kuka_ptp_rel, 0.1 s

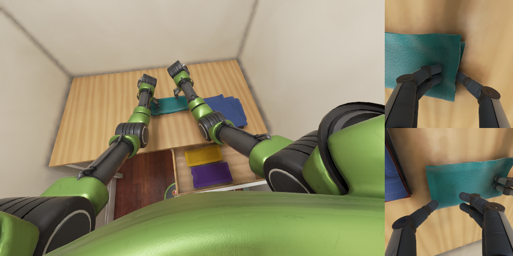R joints -16 37 62 -27 -100 -76, 686 -69 907, 11 24 -96, -1 97 25, 40, tips 0 -29 146, 12 28 147, -12 28 147. L joints -11 41 45 -31 -89 -78, 691 137 841, 3 -16 -99, 4 99 -16, 25, tips 0 20 145, 12 -22 146, -12 -22 147. Torso joints 658. Base. Head -12 64. Camera 95 -13 1642, 43 -9 -90, -21 -98 0

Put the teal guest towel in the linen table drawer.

R: GRIP(39.8)
L: PTP_REL {A1 -0.04, A2 0.10, A3 -0.16, A4 0.00, A5 0.03, A6 0.06}
L: GRIP(15.7)
L: SET_thumb({thumb_x 0.0, thumb_y -1.4, thumb_z 0.0})
L: SET_index({index_x 0.0, index_y 1.2, index_z -0.1})
L: SET_middle({middle_x 0.0, middle_y 1.3, middle_z 0.0})
